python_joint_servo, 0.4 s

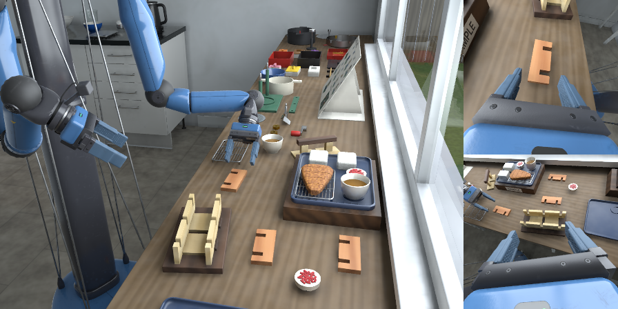R joints 13 4 129 47 -103 136, 488 -146 278, 44 63 -64, 82 -58 0, 94. L joints 46 2 87 49 -105 76, 409 324 45, 34 -69 -63, -90 -44 0, 74. Torso joints 786. Base. Camera 1272 -592 682, -63 64 -44, 72 69 -3
right.servo_j([0.226, 0.065, 2.259, 0.820, -1.800, 2.378])
right.gripper.move(0.094)
left.servo_j([0.805, 0.030, 1.527, 0.850, -1.829, 1.334])
left.gripper.move(0.074)
torso.move(0.786)
base.move(0.000, 0.000, 0.000)

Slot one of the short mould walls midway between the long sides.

left.servo_j([0.758, 0.029, 1.455, 0.847, -1.748, 1.309])
left.gripper.move(0.041)
